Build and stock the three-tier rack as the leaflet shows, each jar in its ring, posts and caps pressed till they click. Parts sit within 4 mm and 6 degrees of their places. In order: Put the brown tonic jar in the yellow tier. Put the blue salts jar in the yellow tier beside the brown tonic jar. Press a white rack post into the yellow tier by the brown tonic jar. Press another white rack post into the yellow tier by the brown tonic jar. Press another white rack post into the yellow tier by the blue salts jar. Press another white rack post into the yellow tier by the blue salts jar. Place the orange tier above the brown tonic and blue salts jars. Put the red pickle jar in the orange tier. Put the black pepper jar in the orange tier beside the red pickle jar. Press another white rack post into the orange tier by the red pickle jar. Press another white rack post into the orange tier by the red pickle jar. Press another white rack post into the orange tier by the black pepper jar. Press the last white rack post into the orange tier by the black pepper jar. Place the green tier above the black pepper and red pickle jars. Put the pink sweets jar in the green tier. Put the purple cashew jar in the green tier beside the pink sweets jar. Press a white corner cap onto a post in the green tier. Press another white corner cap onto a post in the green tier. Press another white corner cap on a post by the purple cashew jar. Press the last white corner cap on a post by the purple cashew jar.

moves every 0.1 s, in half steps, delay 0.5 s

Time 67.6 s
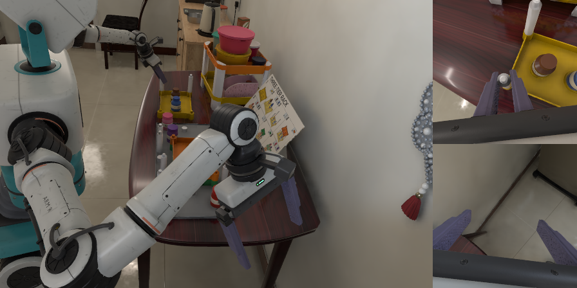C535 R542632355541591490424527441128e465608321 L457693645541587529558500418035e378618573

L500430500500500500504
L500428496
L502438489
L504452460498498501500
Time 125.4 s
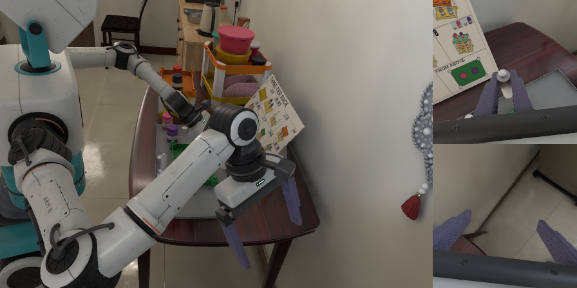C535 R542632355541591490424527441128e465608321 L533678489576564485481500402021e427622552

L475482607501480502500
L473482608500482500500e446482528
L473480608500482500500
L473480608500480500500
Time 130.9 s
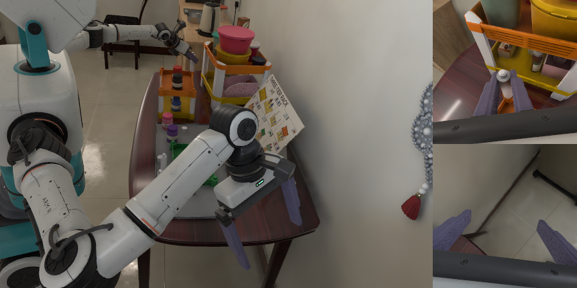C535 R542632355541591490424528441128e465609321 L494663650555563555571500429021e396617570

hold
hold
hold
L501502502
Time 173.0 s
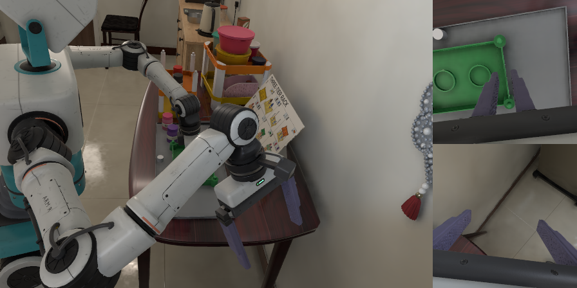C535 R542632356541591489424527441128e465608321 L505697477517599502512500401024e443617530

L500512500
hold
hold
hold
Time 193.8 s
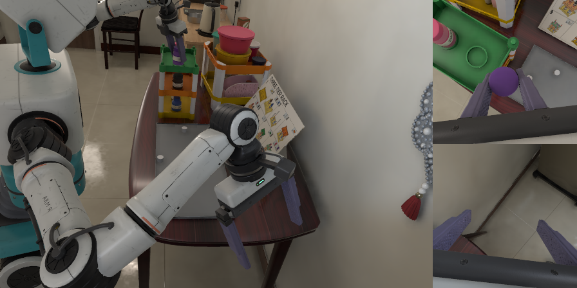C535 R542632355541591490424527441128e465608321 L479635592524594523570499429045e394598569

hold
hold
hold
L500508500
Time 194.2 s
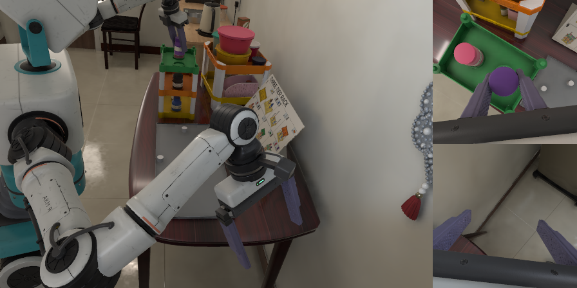C535 R542632356541591489424527441128e465608321 L478636608524594523570499429045e396599568

L499518498
L499532498
L499540498
L500538500
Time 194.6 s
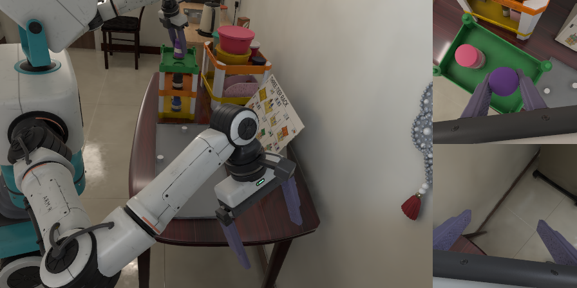C535 R542632355541591490424527441128e465608321 L478637609524594524571500429045e396599569

L500528500
L500520500
L500514500
L500508500
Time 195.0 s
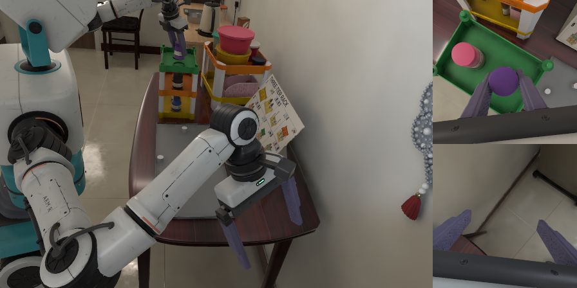C535 R542632355541591490424527441128e465608321 L478643609524594524571500429045e394602570

hold
hold
hold
L500502500500500500515
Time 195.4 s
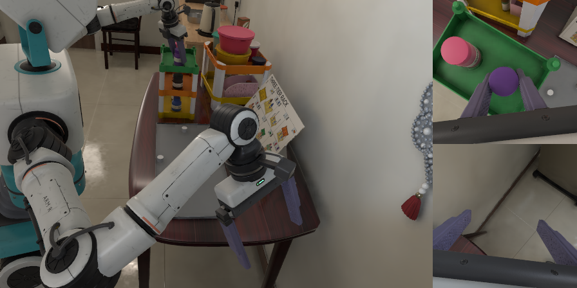C535 R542632356541591490424527441128e465608321 L478648609524594524571500429045e393604570

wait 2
L500500500
L500496500
L500486500
L500472500
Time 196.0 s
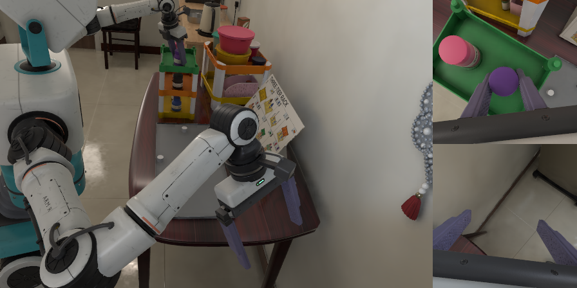C535 R542632355541591490424527441128e465608321 L478649609524594524571500429047e393605570

L499448498
L499430498500500500482e516464490
L502428495e519464487
L507438485e519470487
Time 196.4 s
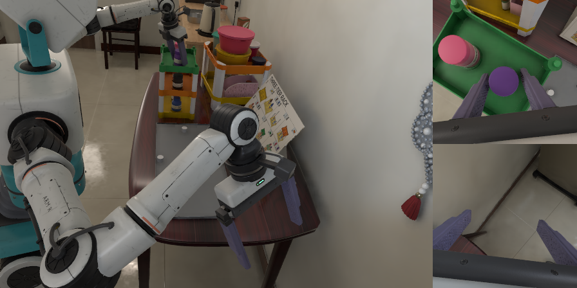C535 R542632355541591489424527441128e465608321 L478649609524594524571500429060e393604570

L518460457504498499500e510480492
L531480429505496496500
L542506410509494495500
L546532404512490491500
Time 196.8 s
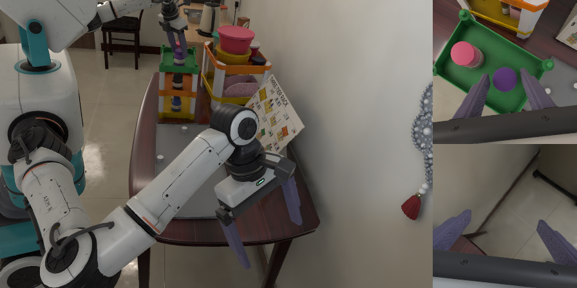C535 R542632355541591489424527441128e465608321 L478636609524594524571500429060e396598568

L544558411514488491500
L542572418515488488500
L541582425515488488500
L540586430515486488500
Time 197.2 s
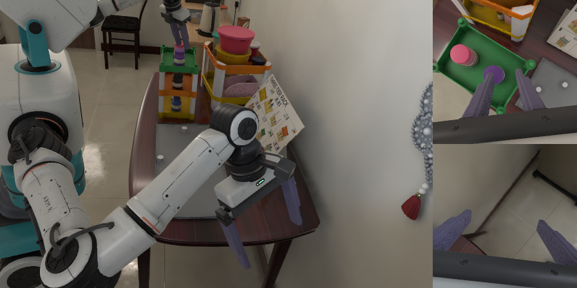C535 R542632355541591489424527441128e465608321 L483629597526593527572500431042e398596567

L543586431517486487500
L543586431517486487500e561526474
L542586434517486487500
L542586434517488487500
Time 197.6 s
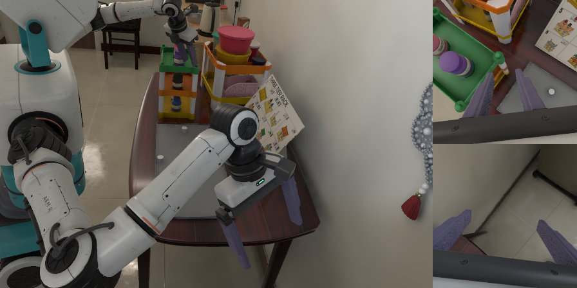C535 R542632355541591489424527441128e465608321 L493642578530587540578502438042e402601567

L542588434515488488500
L539586437516488490500
L532582448512490491500
L524574461508494493500
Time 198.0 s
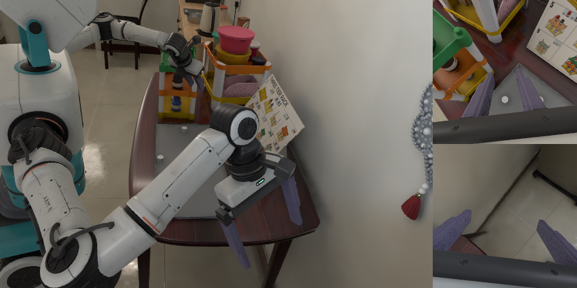C535 R542632356541591489424527441128e465608321 L502661563532578554585502447042e416607560

L513554478507496495500
L507534489
L503516497
hold
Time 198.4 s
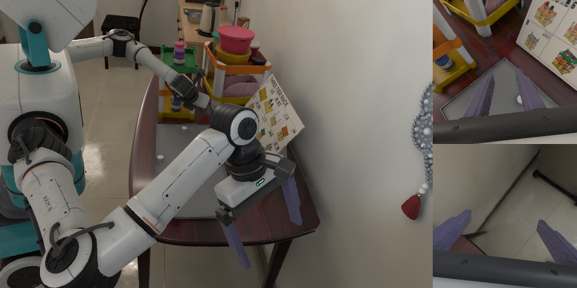C535 R542632355541591489424527441128e465608321 L510680548532568566589501455042e432619547

L498500501
hold
L500500500
L501510502
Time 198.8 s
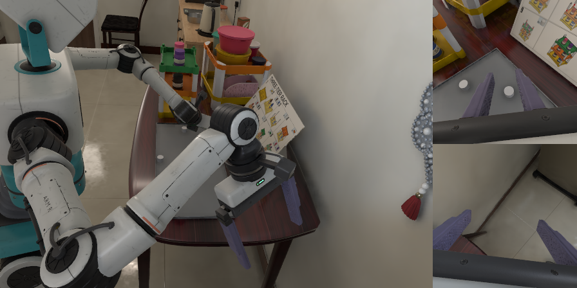C535 R542632355541591489424527441128e465608321 L513691544532564570591500458042e435625542

L501522502
L500538500
L502548499499500498500
L500554500
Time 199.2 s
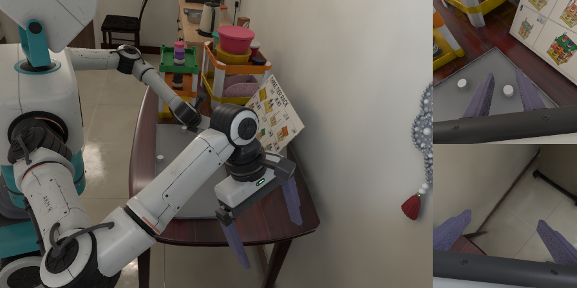C535 R542632355541591490424527441128e465608321 L513691544532564569591500458042e435625542

L500548500
L500538500
L502524499500500500470
L500512500
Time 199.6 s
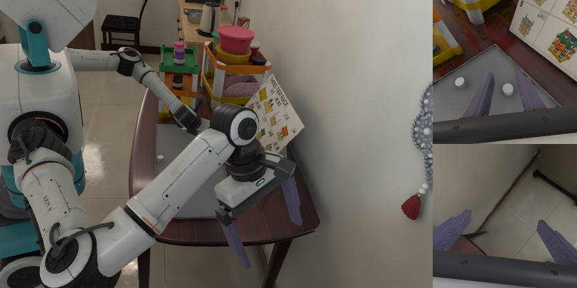C535 R542632355541591490424527441128e465608321 L513697544532564569591500458042e435629540

hold
hold
hold
hold
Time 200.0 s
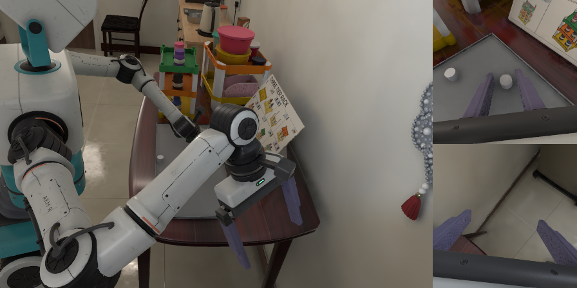C535 R542632355541591489424527441128e465608321 L513707545533564569591500458042e436634538

L500498500
L500488500
L501472502e501478508
L500446504e499464515
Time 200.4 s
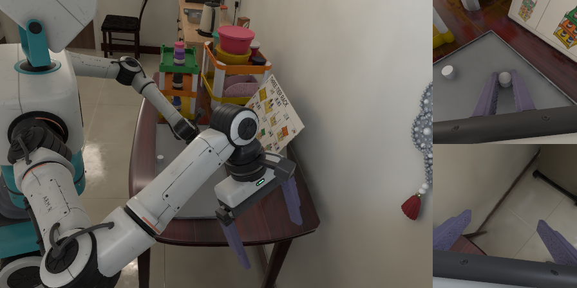C535 R542632355541591490424527441128e465608321 L513708544533564569591500458023e435634538

L500424513e497452520
L502408529e486450531
L505398547e481444535
L506402564
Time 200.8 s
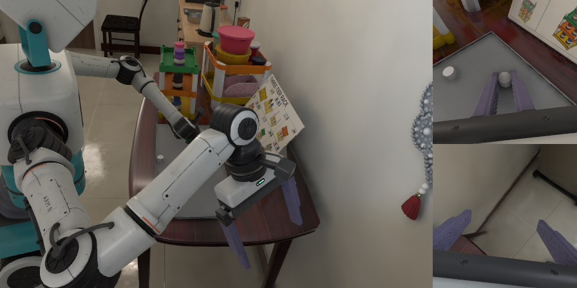C535 R542632355541591489424527441128e465608321 L513705544533564569591499458023e436632539

L506408574
L506414585
L505420590500502500500
L503426595502504499500
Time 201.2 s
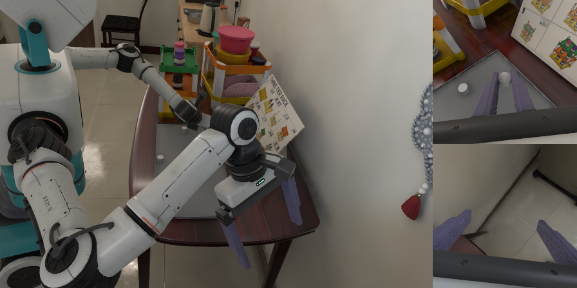C535 R542632355541591489424527441128e465608321 L514685551533564569591499458023e433621545

L501428596502504499500
L497430597500506500500
L493432598499508498500
L486438601501508497500
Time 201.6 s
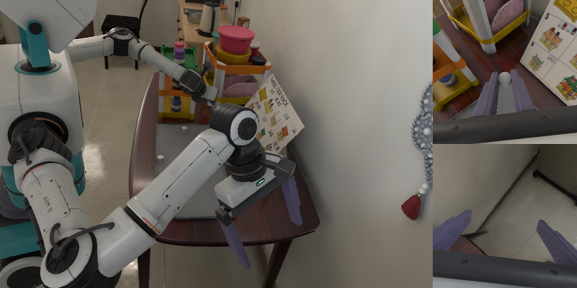C535 R542632355541591490424527441128e465609321 L515666569533565569590500457023e426611553

L477444604502506499500
L468454603500508500500e451480524
L463462601500508500500e449486523
L461472591502508499500
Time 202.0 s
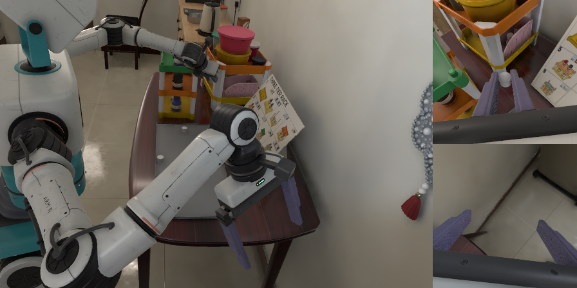C535 R542632355541591490424527441128e465609321 L515651590536565567588500453023e417605559

L464482577502506499500
L474488556
L483492536
L492496518500500500500
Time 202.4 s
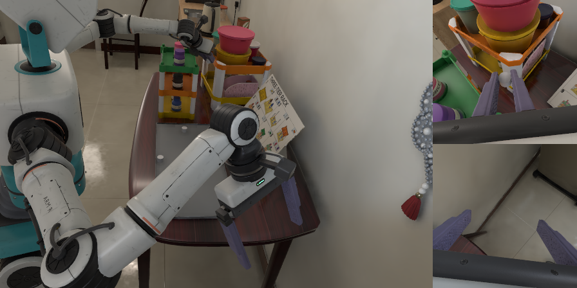C535 R542632355541591490424527441128e465608321 L508640613540564565586500448023e407602565

hold
hold
hold
L495500510
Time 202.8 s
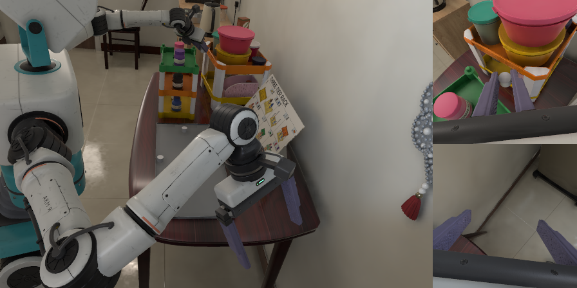C535 R542632356541591490424527441128e465608321 L503637626542564564584500446023e401603567

L488500526
L477502549
L469502567
L464502575
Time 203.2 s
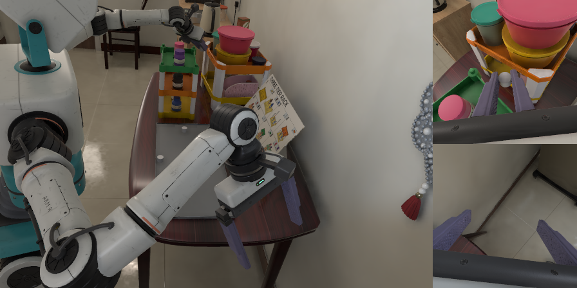C535 R542632355541591490424527441128e465608321 L502637627542564564584499446023e401603567

L465504573
L476510551
L489516528
L496510512
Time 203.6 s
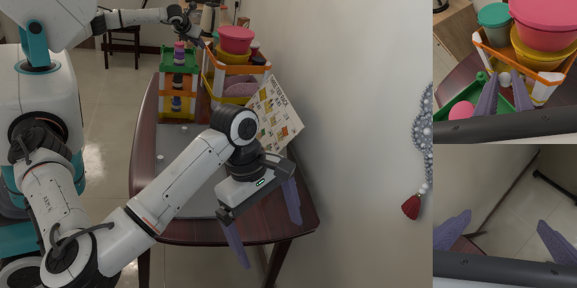C535 R542632355541591490424527441128e465608321 L498637637542564564584500446023e399604568

hold
hold
hold
L499502498
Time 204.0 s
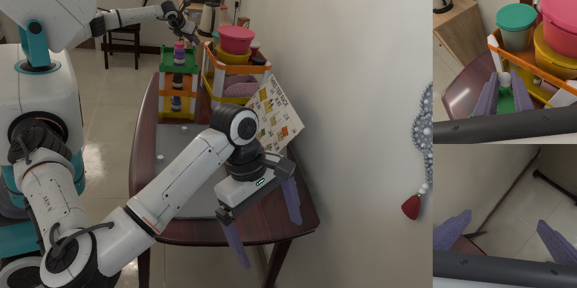C535 R542632356541591490424527441128e465608321 L492639648542564564584499446023e399606569

L497504499
L498506501
L500510500
L500512500
L500512500
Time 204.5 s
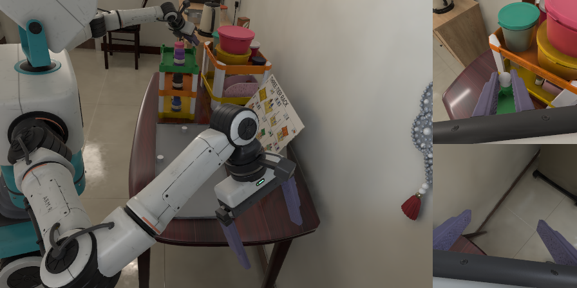C535 R542632355541591490424527441128e465608321 L492640648542564564584499446023e399606569

L500510500
L500510500
L500512500
L500512500
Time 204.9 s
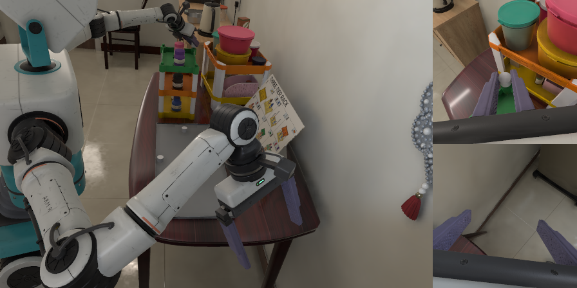C535 R542632355541591490424527441128e465608321 L492642648542564564584500446023e398607569

L500516500
L500520500
L500526500
L500528500
